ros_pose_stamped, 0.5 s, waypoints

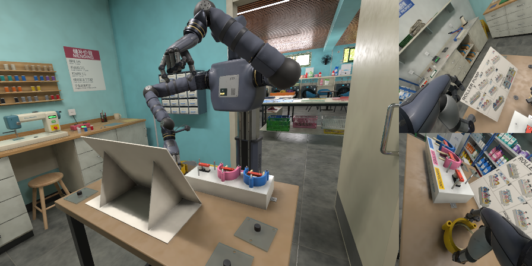R 458 -99 40, 1 0 -100, 57 82 1, 76, tips 15 0 125, 24 91 125, 6 92 125, -10 41 61, -21 40 55. L 572 100 440, 0 0 -100, -94 34 0, 41, tips 15 -8 117, 15 -85 119, 6 -43 74, -10 -40 66, -21 -39 59. Base. Camera 994 553 415, -72 -65 -25, -65 75 -7
right_pose: {position: {x: 0.4578, y: -0.0993, z: 0.0399}, orientation: {x: 0.300, y: 0.954, z: 0.002, w: 0.004}}
right_gripper: {position: 0.0764}
right_thumb: {thumb_x: 0.0151, thumb_y: 0.0003, thumb_z: 0.1246}
right_index: {index_x: 0.0235, index_y: 0.0911, index_z: 0.1254}
right_middle: {middle_x: 0.0063, middle_y: 0.0924, middle_z: 0.1251}
right_ring: {ring_x: -0.0097, ring_y: 0.0405, ring_z: 0.0608}
right_little: {little_x: -0.0208, little_y: 0.0401, little_z: 0.0550}
left_pose: {position: {x: 0.5718, y: 0.1003, z: 0.4399}, orientation: {x: 0.573, y: -0.820, z: -0.002, w: 0.001}}
left_gripper: {position: 0.0408}
left_thumb: {thumb_x: 0.0148, thumb_y: -0.0084, thumb_z: 0.1169}
left_index: {index_x: 0.0149, index_y: -0.0853, index_z: 0.1186}
left_middle: {middle_x: 0.0060, middle_y: -0.0432, middle_z: 0.0742}
left_ring: {ring_x: -0.0097, ring_y: -0.0400, ring_z: 0.0657}
left_little: {little_x: -0.0213, little_y: -0.0395, little_z: 0.0593}
base: {forward: 0.0000, left: 0.0000, turn_left: 0.000}

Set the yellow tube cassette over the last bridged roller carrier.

right_pose: {position: {x: 0.4565, y: -0.0803, z: 0.0747}, orientation: {x: 0.451, y: 0.893, z: 0.000, w: 0.002}}
right_gripper: {position: 0.0615}
right_thumb: {thumb_x: 0.0153, thumb_y: 0.0178, thumb_z: 0.1248}
right_index: {index_x: 0.0228, index_y: 0.0824, index_z: 0.1256}
right_middle: {middle_x: 0.0064, middle_y: 0.0836, middle_z: 0.1244}
right_ring: {ring_x: -0.0097, ring_y: 0.0415, ring_z: 0.0569}
right_little: {little_x: -0.0208, little_y: 0.0402, little_z: 0.0523}
left_pose: {position: {x: 0.5716, y: 0.1004, z: 0.4399}, orientation: {x: 0.574, y: -0.819, z: -0.001, w: 0.000}}
left_gripper: {position: 0.0415}
left_thumb: {thumb_x: 0.0148, thumb_y: -0.0083, thumb_z: 0.1169}
left_index: {index_x: 0.0147, index_y: -0.0853, index_z: 0.1187}
left_middle: {middle_x: 0.0060, middle_y: -0.0436, middle_z: 0.0735}
left_ring: {ring_x: -0.0097, ring_y: -0.0399, ring_z: 0.0657}
left_little: {little_x: -0.0212, little_y: -0.0395, little_z: 0.0590}
